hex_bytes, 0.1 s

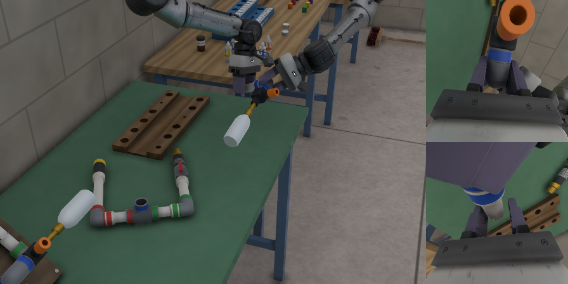R 76 741 1478, -6 96 -27, -63 -25 -73, 38. L 142 706 1424, -87 49 -6, -50 -87 4, 34. Base. Camera 1730, -1 53 84, 100 3 0

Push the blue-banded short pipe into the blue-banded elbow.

800800800800800800897800800800800800800FFF800800800
